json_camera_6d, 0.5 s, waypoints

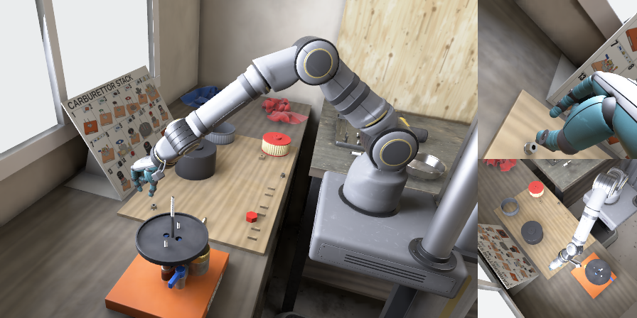R -237 79 876, -9 83 54, -88 -32 34, 11, tips 13 22 105, 13 56 105, 5 36 63. Base. Camera 1430, 9 -87 -49
{"arm": {"position": [-0.237, 0.079, 0.876], "rotation": [-0.461, 0.449, -0.765, -0.883, -0.321, 0.343], "gripper": 0.011, "thumb": [0.013, 0.022, 0.105], "index": [0.013, 0.056, 0.105], "middle": [0.005, 0.036, 0.063]}, "base": [0.000, 0.000, 0.000]}

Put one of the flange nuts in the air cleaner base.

{"arm": {"position": [-0.227, 0.102, 0.913], "rotation": [-0.513, 0.529, -0.676, -0.859, -0.319, 0.401], "gripper": 0.012, "thumb": [0.013, 0.022, 0.105], "index": [0.012, 0.057, 0.105], "middle": [0.005, 0.037, 0.062]}, "base": [0.000, 0.000, 0.001]}
